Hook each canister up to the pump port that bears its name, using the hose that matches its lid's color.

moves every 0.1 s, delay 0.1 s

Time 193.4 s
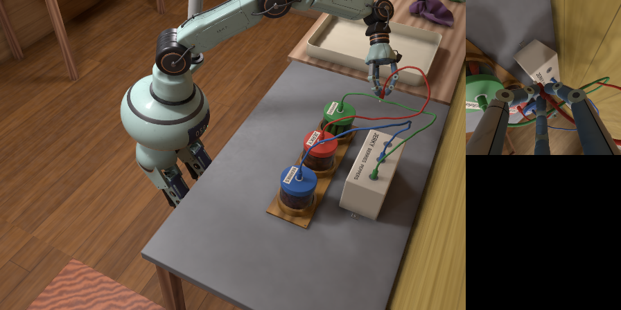C546 R621720535504569428505428431012t500485646i513503647m487503647e532659575

R509514469
R506512469
R503511468
R501510468
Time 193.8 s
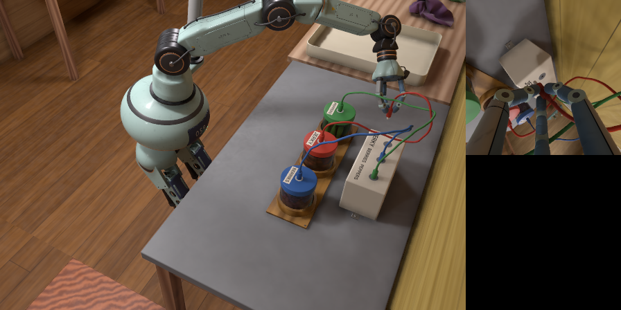C546 R624726522504568427504427432012t500485646i513503647m487503647e536666569

R499509471
R498507474
R497506477
R497505480
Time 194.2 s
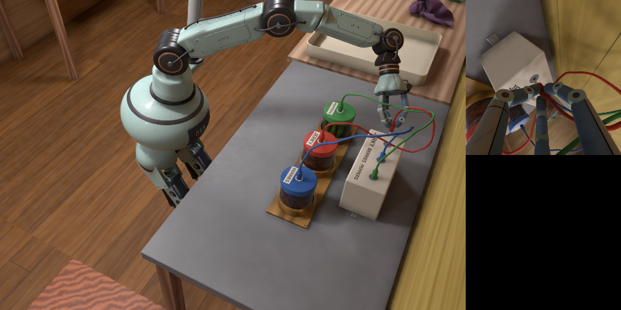C546 R624729509505568427504427432012t500485646i513503647m487503647e536668563

R498503486
R499502491
hold
hold
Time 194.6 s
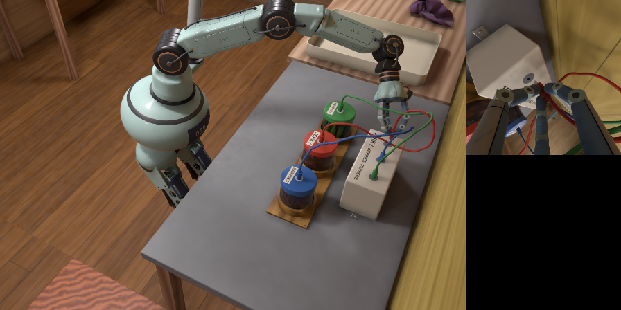C546 R623731503505568427504427432012t500485646i513503647m487503647e536668560

R500500500
hold
hold
R498504501
R496508501
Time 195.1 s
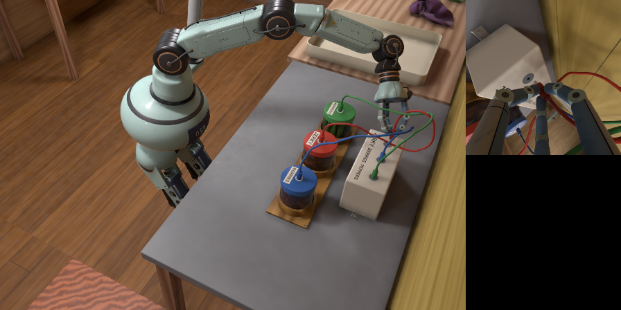C546 R623731503505568427504427432012t500485646i513503647m487503647e536668560

R496509501
R498508500
R500507500
R501506500
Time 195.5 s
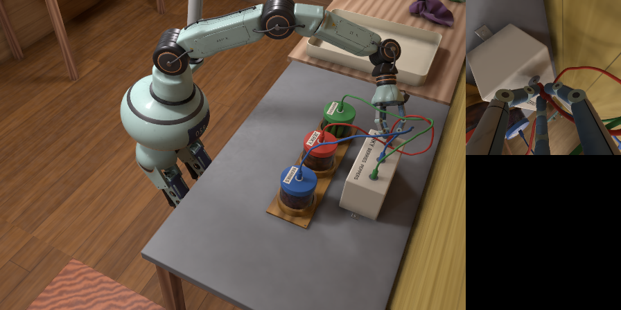C546 R622735504505568427504427432012t500485646i513503647m487503647e536668560

R500504500
hold
R500503499
Rt500498501
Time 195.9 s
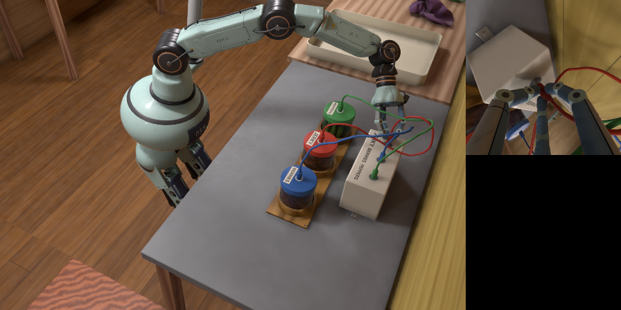C546 R622735504505568427504427432011t500486646i513504647m487504647e536668560

R500502499t500497502
R500499500t500496503
R500496500t500498501
R500496499t500501499
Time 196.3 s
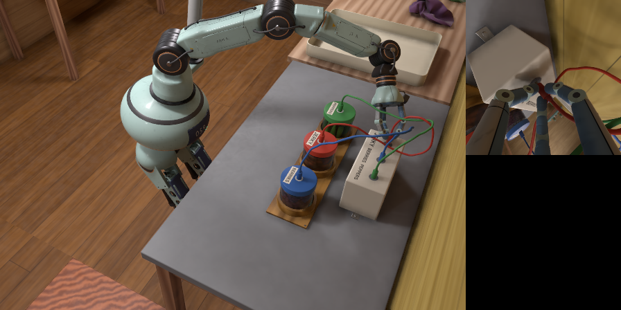C546 R622735504505568427504427432014t500482648i513503647m487504647e536668560

R500498498
R500501498
R500503499
R500505500
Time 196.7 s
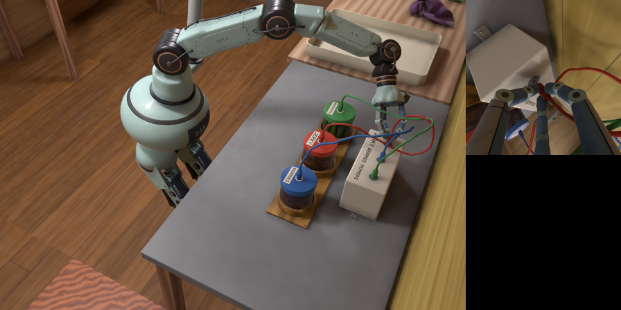C546 R622735503505568427504427432013t500484647i513503647m487504647e536668560

R500507500
R500507500
hold
hold
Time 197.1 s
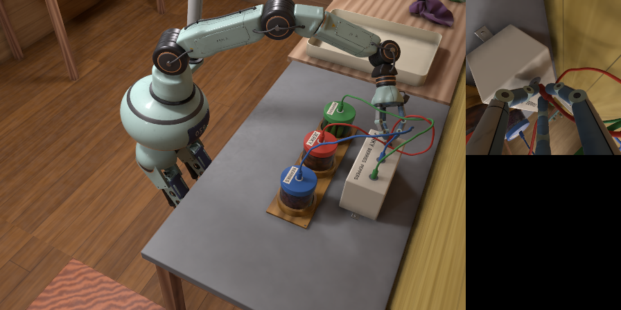C546 R622735504505568427504427432014t500484647i513505647m487506647e536668560

hold
R500502499
R500499500
R500498500
hold
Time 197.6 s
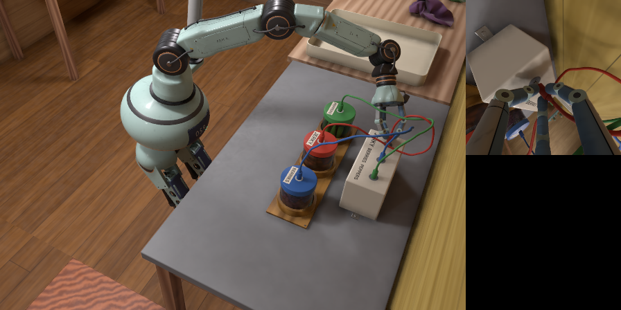C546 R622735504505568427504427432013t500484647i513504647m487505647e536668560

R500501501
R500503501
R500506500
R500508500
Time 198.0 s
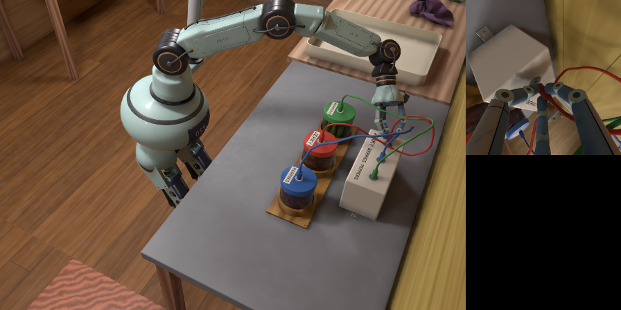C546 R622735504505568427504427432013t500484647i513504647m487505647e536668560

R500507499500500500500
hold
hold
R500506499
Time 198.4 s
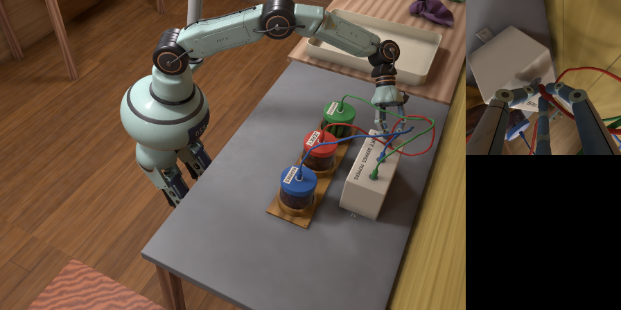C546 R622736504505568426504426433014t500484647i514505647m488507647e536668560

hold
R500504499
R500500499
R500498499502500499500
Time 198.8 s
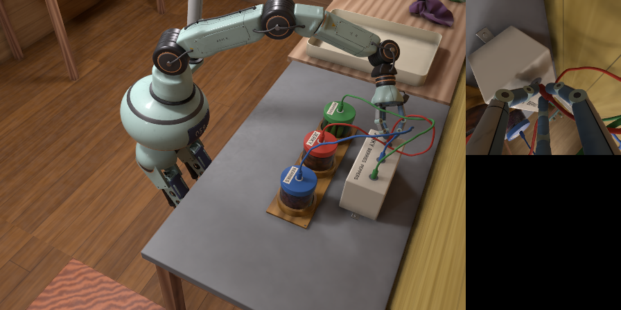C546 R622735505505568427504426432014t500484647i514505647m488507647e536668560

R500497499504500497500
R500499499504500497500
R500502499503500498500
R500505499
